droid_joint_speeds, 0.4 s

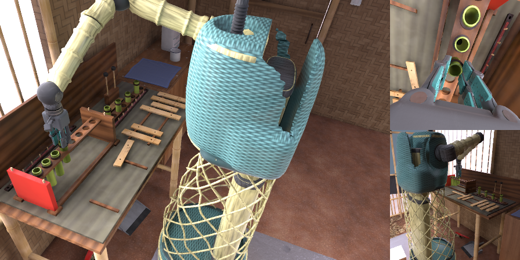R joints 108 -6 55 89 112 56 -5, 655 251 203, 0 -1 -100, 100 -5 0, 28. Torso joints 827. Base. Camera -58 1007 1084, 16 -75 -64, -95 -28 10

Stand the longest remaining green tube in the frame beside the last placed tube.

[-0.05, -0.03, -0.05, -0.03, -0.03, -0.05, 0.01, 0.80, 0.001, 0.000, 0.000, 0.000]
